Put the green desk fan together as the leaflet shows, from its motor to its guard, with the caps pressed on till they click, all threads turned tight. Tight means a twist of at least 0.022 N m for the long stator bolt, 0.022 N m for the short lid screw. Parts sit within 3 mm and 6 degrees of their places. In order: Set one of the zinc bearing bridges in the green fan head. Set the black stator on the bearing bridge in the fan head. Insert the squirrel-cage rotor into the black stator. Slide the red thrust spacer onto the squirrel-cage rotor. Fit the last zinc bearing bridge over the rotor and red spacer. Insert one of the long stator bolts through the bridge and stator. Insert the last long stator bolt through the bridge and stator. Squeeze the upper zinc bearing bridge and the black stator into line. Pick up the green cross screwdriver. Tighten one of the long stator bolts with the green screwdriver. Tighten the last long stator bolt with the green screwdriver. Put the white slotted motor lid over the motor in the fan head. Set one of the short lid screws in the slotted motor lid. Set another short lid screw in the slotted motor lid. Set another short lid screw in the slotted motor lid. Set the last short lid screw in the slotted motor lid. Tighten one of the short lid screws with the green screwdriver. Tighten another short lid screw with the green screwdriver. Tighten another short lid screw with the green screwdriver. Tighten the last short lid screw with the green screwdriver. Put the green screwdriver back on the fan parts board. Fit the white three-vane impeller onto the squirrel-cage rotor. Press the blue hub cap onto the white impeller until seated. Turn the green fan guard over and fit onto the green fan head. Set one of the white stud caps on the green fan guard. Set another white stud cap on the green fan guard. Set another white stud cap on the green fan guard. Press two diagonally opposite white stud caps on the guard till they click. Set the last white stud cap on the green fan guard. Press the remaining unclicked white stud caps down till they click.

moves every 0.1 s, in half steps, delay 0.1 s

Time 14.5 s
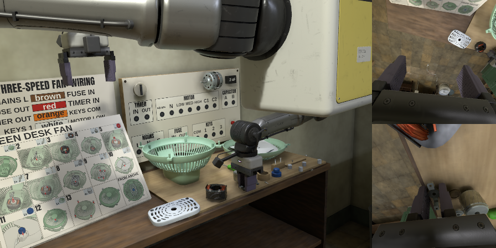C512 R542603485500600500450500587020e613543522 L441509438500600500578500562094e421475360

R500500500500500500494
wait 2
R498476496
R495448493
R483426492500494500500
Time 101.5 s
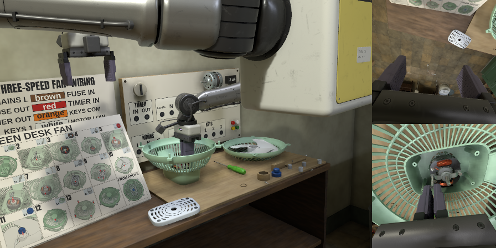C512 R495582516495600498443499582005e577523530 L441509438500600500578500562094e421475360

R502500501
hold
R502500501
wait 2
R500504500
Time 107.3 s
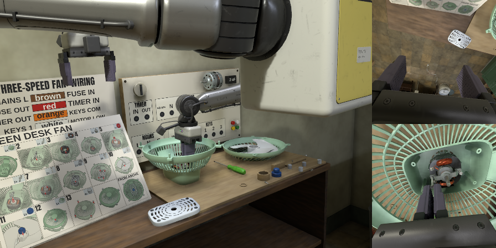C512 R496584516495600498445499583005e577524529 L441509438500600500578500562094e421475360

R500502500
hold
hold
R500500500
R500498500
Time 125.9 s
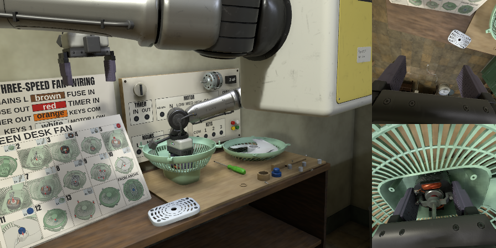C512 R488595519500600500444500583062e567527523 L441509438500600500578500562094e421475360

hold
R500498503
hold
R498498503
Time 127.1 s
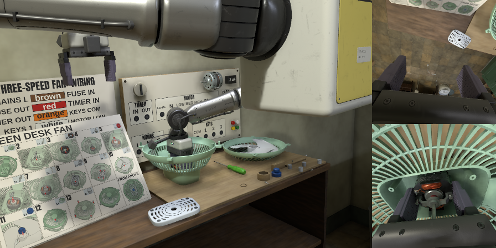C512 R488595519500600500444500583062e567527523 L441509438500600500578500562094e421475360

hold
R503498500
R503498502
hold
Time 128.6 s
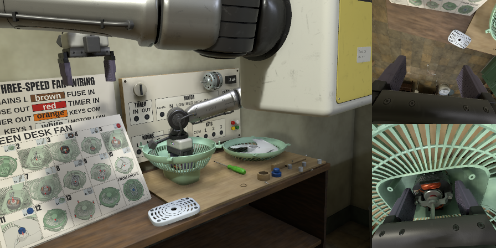C512 R488595519500600500444500583072e567527523 L441509438500600500578500562094e421475360

R501500498
hold
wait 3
R500492500
R500476500
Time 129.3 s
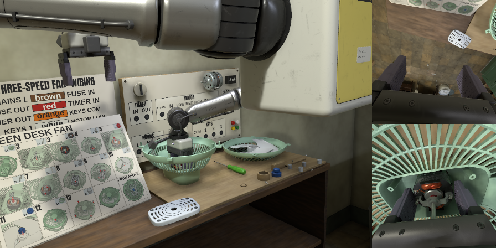C512 R488595519500600500444500583070e567527524 L441509438500600500578500562094e421475360

R500456500
R499442502
R499438502
R500444500
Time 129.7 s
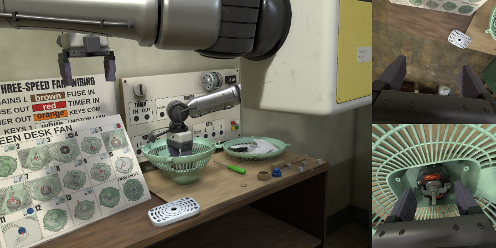C512 R488585519500600500444500583070e568522527 L441509438500600500578500562094e421475360

R500460500
R500480500
R500494500
hold
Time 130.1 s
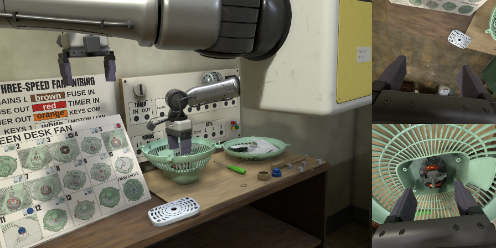C512 R488578519500600500444500583070e569519528 L441509438500600500578500562094e421475360

hold
R500518497
R498534496500502500503
R499530494
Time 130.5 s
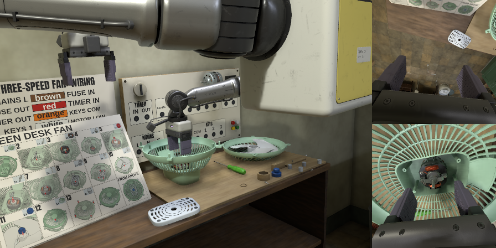C512 R488582519500600500444500583070e568521527 L441509438500600500578500562094e421475360

R501516498
R500528503
R500550503
R500558497
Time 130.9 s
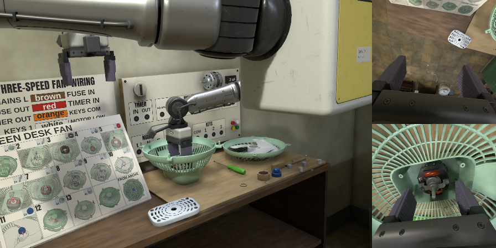C512 R488589519500600500445500583073e568524525 L441509438500600500578500562094e421475360

R500548497
R500526500
hold
R500500500
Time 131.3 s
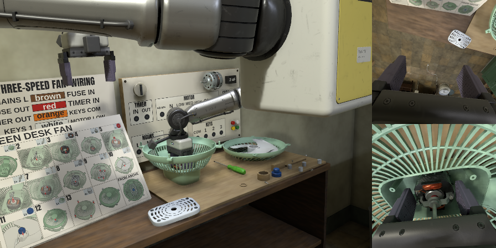C512 R488595519500600500445500583073e567527523 L441509438500600500578500562094e421475360

R500500500500500500495
hold
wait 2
R500500500500500500495
R500500500500500500495
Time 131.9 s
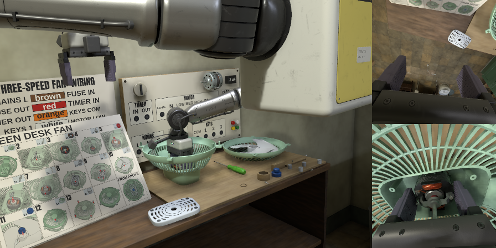C512 R488595519500600500445500583065e567527523 L441509438500600500578500562094e421475360

R500500500500500500495
R500500500500500500495
hold
R500500500500500500495
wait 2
R502500501
R503498502
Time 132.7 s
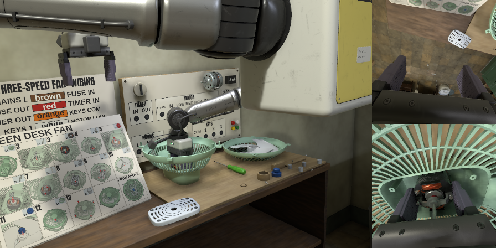C512 R488595519500600500445500583062e567527523 L441509438500600500578500562094e421475360

hold
R502498504
R498498503
hold
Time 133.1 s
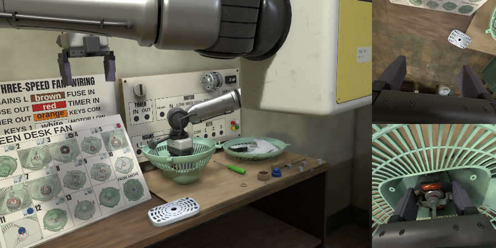C512 R488595519500600500444500583062e567527523 L441509438500600500578500562094e421475360

R496498502
R496498499
R495498496
hold
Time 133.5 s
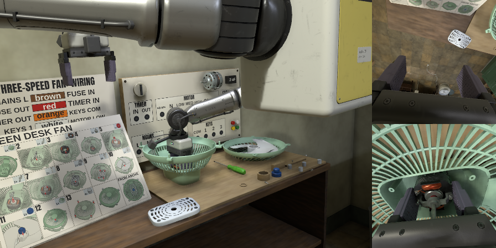C512 R488595519501600500445500583062e566527523 L441510438500600500578500562094e421475360

R499498494
R502498494
hold
R503498500
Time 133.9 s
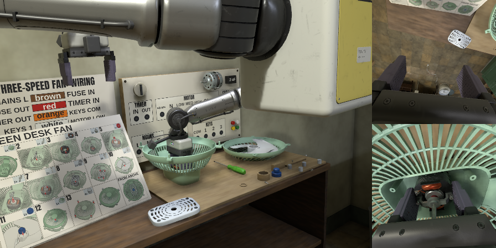C512 R488595518500600500445500583062e567527523 L441509438500600500578500562094e421475360

R504498501
R505500504
R502500504
R499500504
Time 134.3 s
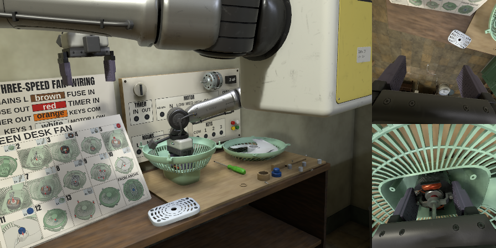C512 R488595518500600500444500583062e567527524 L441509438500600500578500562094e421475360

hold
R499500502
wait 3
R499500502500500500510
R499500502500500500508
hold
hold
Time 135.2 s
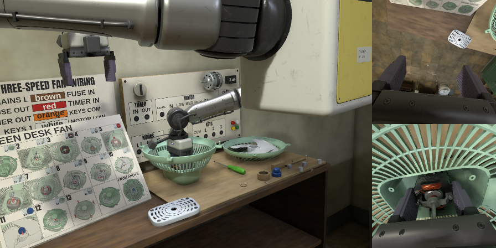C512 R488595519500600500445500583062e567527523 L441510438500600500578500562094e421475360

R500500500
hold
hold
hold
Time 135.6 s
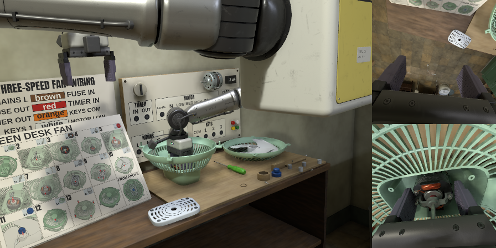C512 R488595519500600500445500583070e567527523 L441509438500600500578500562094e421475360

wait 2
R500492500
R500476500
R499458502
R499442502
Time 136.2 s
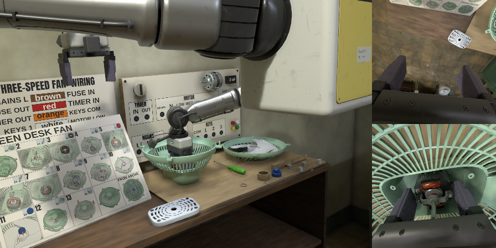C512 R488592519500600500445500583070e567525525 L441509438500600500578500562094e421475360

R500436500
R500444500
R500462500
R500480500
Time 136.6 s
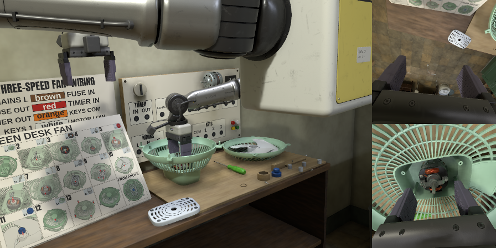C512 R488580519500600500445500583070e568520528 L441509438500600500578500562094e421475360

hold
R500498500
hold
hold
R500522500500500500503
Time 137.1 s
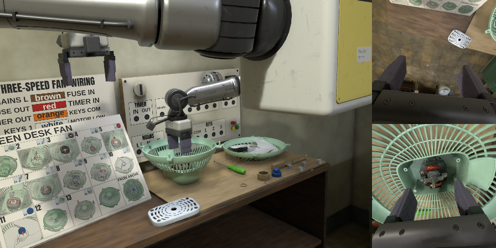C512 R488578519500600500445500583070e568519528 L441509438500600500578500562094e421475360

R501546498500502500500
R502564497
R501564498
R500554500
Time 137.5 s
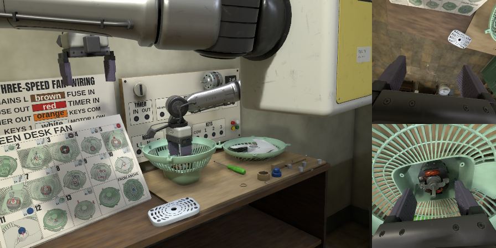C512 R489588519501600500445501584073e568524525 L441509438500600500578500562094e421475360

R500540500
R500522500
hold
hold
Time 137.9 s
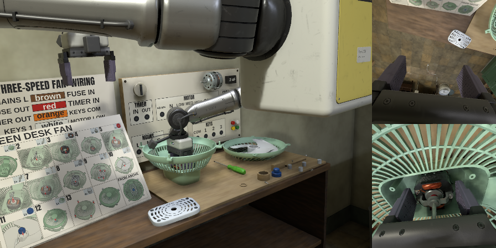C512 R488595519500600500445500584073e567527523 L441509438500600500578500562094e421475360

R500500500500500500495
hold
R500500500
R500500500500500500495
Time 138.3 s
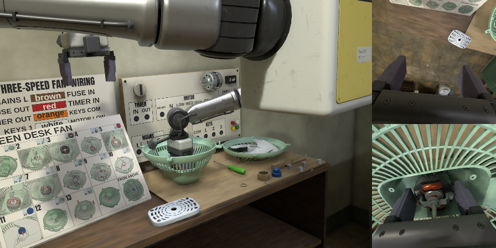C512 R488595519500600500445500584068e567527523 L441509438500600500578500562094e421475360

R500500500500500500495
R500500500500500500495
R500500500500500500495
hold
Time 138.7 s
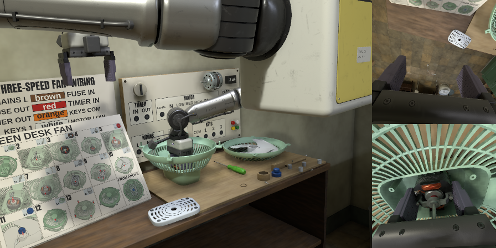C512 R488595519500600500445500584062e567527523 L441509438500600500578500562094e421475360

hold
R500500500500500500495
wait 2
R500498500
hold
R500498500500502500500
R497498500500504500500
hold
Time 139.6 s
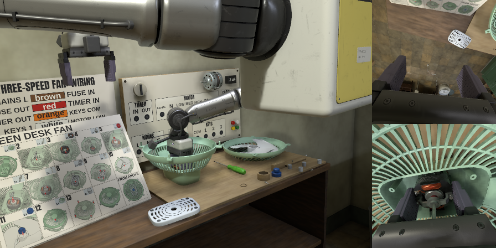C512 R488595519500600500446500584062e567527523 L441509438500600500578500562094e421475360

R500498500500502500500
R500498500
hold
hold
hold
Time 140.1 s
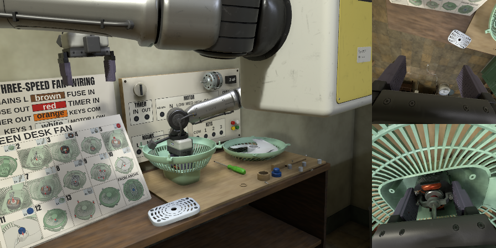C512 R488595519500600500447500585062e567527523 L441509438500600500578500562094e421475360

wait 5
R500496500
hold
hold
hold
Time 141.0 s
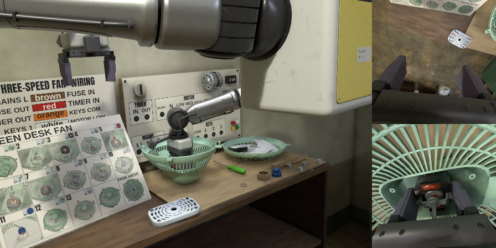C512 R488595518500600500447500585062e567527523 L441509438500600500578500562094e421475360

R499498502500496500500
R502498501
R502498501500496500500
R502498501500496500500
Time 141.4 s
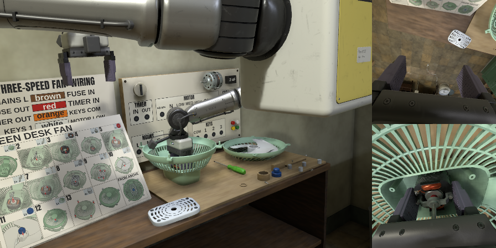C512 R489595519500600500445500584062e567527524 L441509438500600500578500562094e421475360

hold
hold
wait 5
R500498500500498500500
hold
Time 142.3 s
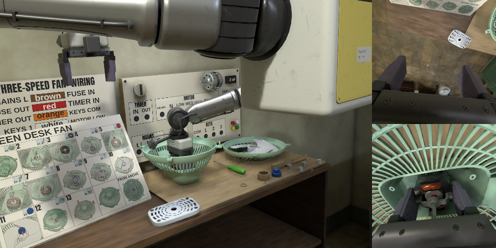C512 R489595519500600500444500583062e567527524 L441509438500600500578500562094e421475360

hold
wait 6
R499500502500500500510
R499500502500500500508
hold
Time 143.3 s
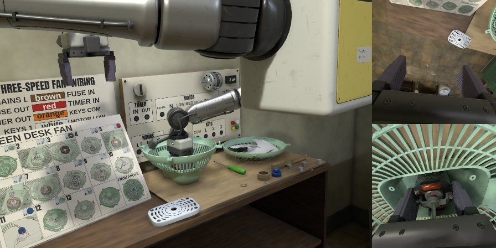C512 R488595519500600500444500583062e567527524 L441509438500600500578500562094e421475360

R500498500
hold
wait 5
R500498500
R500484500
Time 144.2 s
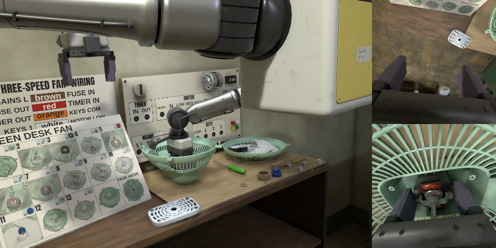C512 R488595519500600500443500582070e567527524 L441509438500600500578500562094e421475360

R500468500
R502448501
R500436500
R500440500
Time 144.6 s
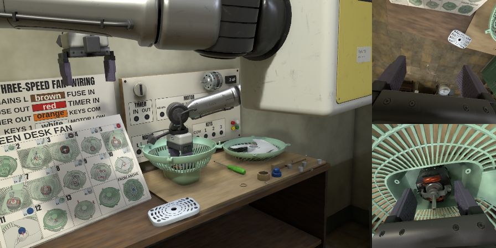C512 R489587519500600500443500582070e568522527 L441509438500600500578500562094e421475360

R500452500
R500472500
R500486500
hold
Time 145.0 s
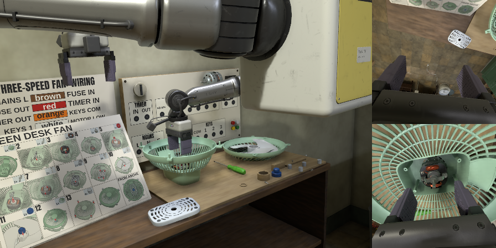C512 R489578519500600500443500582070e569519528 L441509438500600500578500562094e421475360

hold
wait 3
R498502499
hold
R500502500
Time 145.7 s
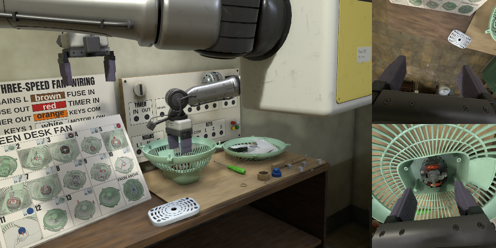C512 R488578519500600500443500582070e568519528 L441509438500600500578500562094e421475360

hold
hold
R524486511500486500495
R547472524500470500500
R567466538500456500500
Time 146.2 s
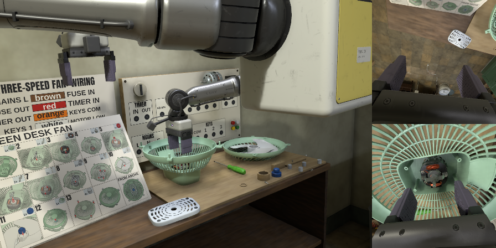C512 R491577520500600500438500579070e573517531 L440509438500600500578500562094e421475360

R573470540500444500500
R573478537499432502495
R568490533500422500500
R567498535500416500495
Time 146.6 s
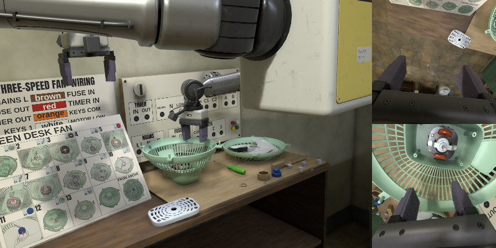C512 R506571528499600500411500545060e588512537 L441509438500600500578500562094e421475360

R564500535500414500500
R564500535500414500495
R565502534501414498500
R558510530500416500495
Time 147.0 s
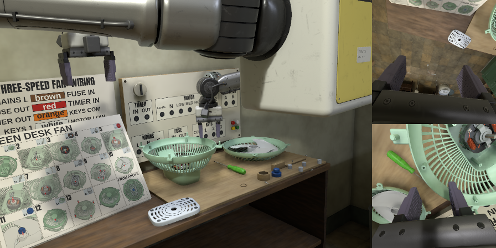C512 R520571535499600500401499485050e602508540 L441509438500600500578500562094e421475360

R549524526500424500500
R535556517500452500495
R523582510501480498500
R510578503498496499495
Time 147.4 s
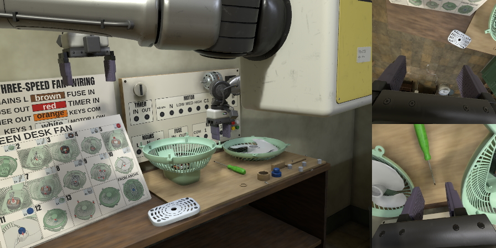C512 R529579540499600500417500444040e608511539 L441509438500600500578500562094e421475360

R502556501500500500500
R500528503500502500495
R500512500
R500502500500500500495
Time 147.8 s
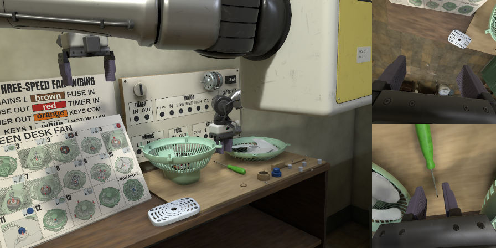C512 R530589541500600500417500444030e606514538 L441509438500600500578500562094e421475360

hold
R500500500500500500495
hold
hold
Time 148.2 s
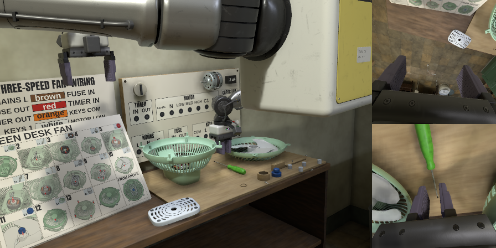C512 R530590540500600500417500444020e606514538 L441509438500600500578500562094e421475360

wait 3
R500500500500500500497
R500502500
R500518500502500501500
R502536501
R502546501
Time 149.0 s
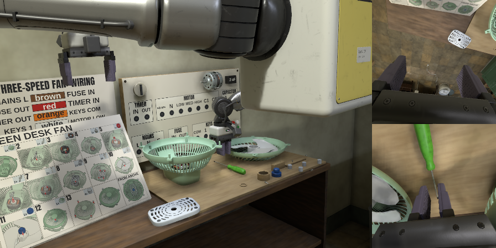C512 R530593541499600500417500444017e606516537 L441509438500600500578500562094e421475360

R500546500
R500542500
R500536500
R500522500
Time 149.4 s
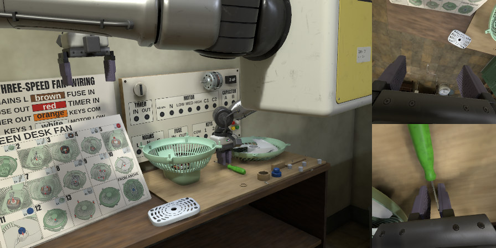C512 R530602541500600500417500444017e604521535 L441509438500600500578500562094e421475360

hold
hold
R500498500502500501483
hold
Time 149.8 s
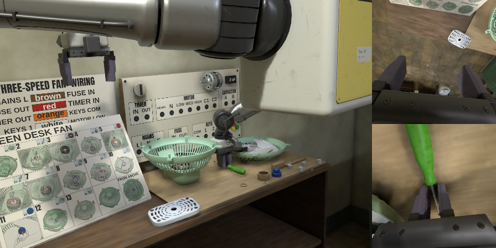C512 R530603541499600501417500444017e604521535 L441509438500600500578500562094e421475360

R500500500500500500500
hold
hold
hold
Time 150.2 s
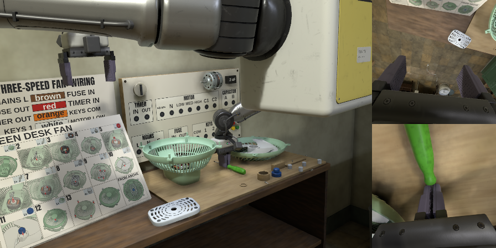C512 R530603541499600501417500444002e604521535 L441509438500600500578500562094e421475360

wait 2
R501474496
R504450488499506504500
R509436466495522516500
R517438440488536528500
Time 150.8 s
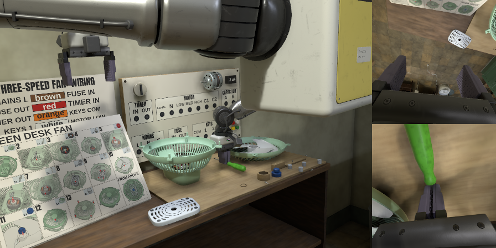C512 R530596539497600500416497447002e609518536 L441509438500600500578500562094e421475359

R522438423483544535500
R522440421480546535500
R518444422478544534500
R514452424476540530500
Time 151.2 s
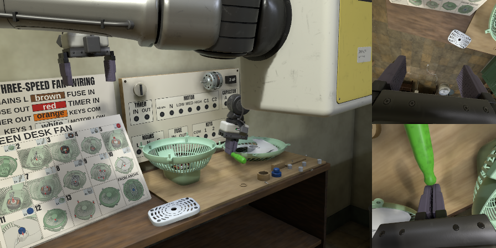C512 R535583523472596494407471477002e628516534 L441509438500600500578500562094e421475360

R507466439475538529500
R498480458472538529500
R494488469469538529500
R494492472466536530500 L505500504500500500495
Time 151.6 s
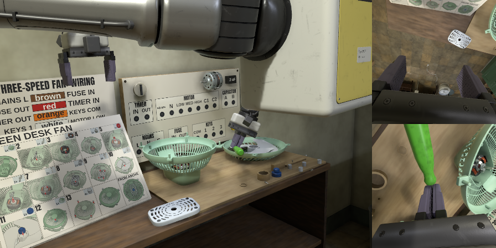C512 R536577512450586488414451510002e638518530 L441509438500600500578500562094e421475360

R494492472464536530500e537510479 L528504517500504500500
R494492472461534530500 L554508532500508500488
R493492474458532531500 L574510548500512500500
R493492474456530529500 L585510554500514500488
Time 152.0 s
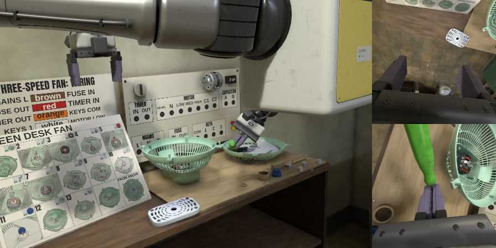C512 R534575506429568482432442545002e645521525 L448511443500600500581500559083e420474369

R494492472455528528500 L591510556500514500500
R492492471453524527500 L591510556500514500493e508486603
R490492474450522527500 L592510558500514500500e514484605
R490488477450518527500 L591510556501514498493
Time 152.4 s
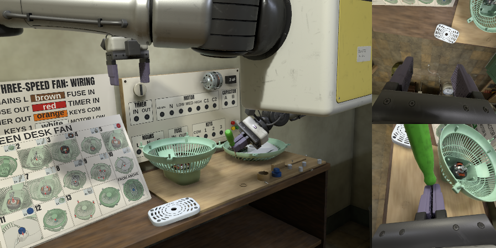C512 R533573500414546478455451575002e649526520 L467513455500600500586501551068e421471390

R492486478448516527500e477478525 L591512556501514498500
R489482481449514526500 L591512559500514500493
R480470471451508523500 L589512558500514500500
R467454461458504521500 L589510555501514498493
